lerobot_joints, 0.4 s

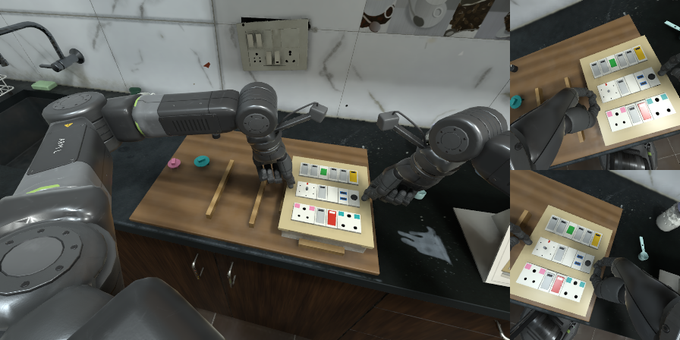R joints 86 13 -84 79 86 -80 56, 461 47 99, -55 9 -83, 82 25 -51, 0, tips 33 78 95, 29 108 122, 5 40 64, -10 38 59, -22 38 55. L joints 75 65 -73 122 78 -84 96, 384 219 99, -29 -47 -83, -73 -46 51, 0, tips 33 -78 95, 29 -107 122, 6 -40 64, -10 -37 59, -22 -37 55. Torso joints 307. Base. Head 38 44. Camera 68 51 540, 54 44 -72, 61 -79 -2
{"right_j1.pos": 86.2, "right_j2.pos": 13.0, "right_j3.pos": -84.4, "right_j4.pos": 78.7, "right_j5.pos": 86.2, "right_j6.pos": -80.3, "right_j7.pos": 56.3, "right_grip.pos": 0, "right_thumb_x.pos": 32.7, "right_thumb_y.pos": 78.2, "right_thumb_z.pos": 94.9, "right_index_x.pos": 29.3, "right_index_y.pos": 107.8, "right_index_z.pos": 121.7, "right_middle_x.pos": 5.3, "right_middle_y.pos": 39.9, "right_middle_z.pos": 63.9, "right_ring_x.pos": -9.6, "right_ring_y.pos": 37.6, "right_ring_z.pos": 58.8, "right_little_x.pos": -22.3, "right_little_y.pos": 37.6, "right_little_z.pos": 54.9, "left_j1.pos": 74.6, "left_j2.pos": 64.9, "left_j3.pos": -72.8, "left_j4.pos": 121.9, "left_j5.pos": 78.3, "left_j6.pos": -83.5, "left_j7.pos": 96.0, "left_grip.pos": 0, "left_thumb_x.pos": 33.1, "left_thumb_y.pos": -78.2, "left_thumb_z.pos": 94.5, "left_index_x.pos": 28.8, "left_index_y.pos": -107.2, "left_index_z.pos": 122.3, "left_middle_x.pos": 5.7, "left_middle_y.pos": -40.3, "left_middle_z.pos": 64.0, "left_ring_x.pos": -9.9, "left_ring_y.pos": -37.4, "left_ring_z.pos": 58.6, "left_little_x.pos": -22.0, "left_little_y.pos": -37.1, "left_little_z.pos": 54.5, "t1.pos": 306.8, "forward.pos": 0.0, "left.pos": 0.0, "turn_left.pos": 0.0, "pan.pos": 37.9, "tilt.pos": 44.4}

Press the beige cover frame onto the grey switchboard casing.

{"right_j1.pos": 86.2, "right_j2.pos": 12.9, "right_j3.pos": -84.3, "right_j4.pos": 78.7, "right_j5.pos": 86.0, "right_j6.pos": -80.6, "right_j7.pos": 56.5, "right_grip.pos": 0, "right_thumb_x.pos": 32.7, "right_thumb_y.pos": 78.1, "right_thumb_z.pos": 95.0, "right_index_x.pos": 28.0, "right_index_y.pos": 111.2, "right_index_z.pos": 120.7, "right_middle_x.pos": 5.3, "right_middle_y.pos": 40.0, "right_middle_z.pos": 64.6, "right_ring_x.pos": -9.6, "right_ring_y.pos": 37.7, "right_ring_z.pos": 58.7, "right_little_x.pos": -22.2, "right_little_y.pos": 37.6, "right_little_z.pos": 54.8, "left_j1.pos": 74.5, "left_j2.pos": 65.1, "left_j3.pos": -72.5, "left_j4.pos": 121.9, "left_j5.pos": 78.4, "left_j6.pos": -83.4, "left_j7.pos": 95.9, "left_grip.pos": 0, "left_thumb_x.pos": 33.3, "left_thumb_y.pos": -77.8, "left_thumb_z.pos": 94.5, "left_index_x.pos": 28.9, "left_index_y.pos": -110.8, "left_index_z.pos": 121.2, "left_middle_x.pos": 5.8, "left_middle_y.pos": -40.4, "left_middle_z.pos": 63.9, "left_ring_x.pos": -10.0, "left_ring_y.pos": -37.7, "left_ring_z.pos": 59.0, "left_little_x.pos": -21.3, "left_little_y.pos": -37.4, "left_little_z.pos": 54.6, "t1.pos": 306.0, "forward.pos": -0.1, "left.pos": 0.2, "turn_left.pos": 0.0, "pan.pos": 37.9, "tilt.pos": 44.4}
